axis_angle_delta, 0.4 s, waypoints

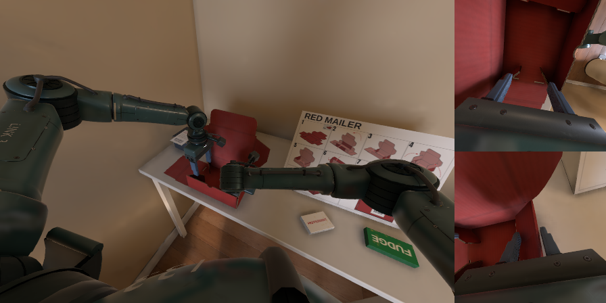R 466 62 58, 61 -5 -79, -17 -98 -7, 40. L 489 230 76, -1 -1 -100, -97 23 0, 73. Base. Camera 108 21 508, 73 21 -65, 27 -96 0

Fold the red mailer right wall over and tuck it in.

right position: -0.1 0.5 0.2; rotation: 0.64 0.63 0.45 10.5; gripper: 4.3
left position: 0.0 1.1 -1.5; rotation: 0.90 0.17 -0.39 1.0; gripper: 7.5
base: 0.0 0.0 0.0
